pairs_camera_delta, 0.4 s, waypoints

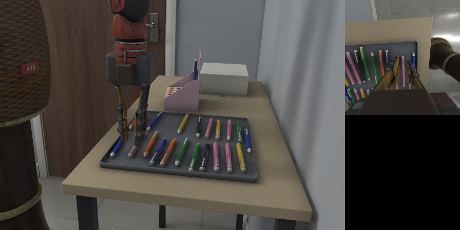R -91 42 733, -3 94 34, -98 -9 16, 21. Base. Camera 347, 2 -94 -34

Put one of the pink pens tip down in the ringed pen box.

position x=-3 y=+30 z=+11 rotation rx=-0.2 ry=-0.3 rz=+0.1 | base forward=+0 left=+0 turn_left=+0.0
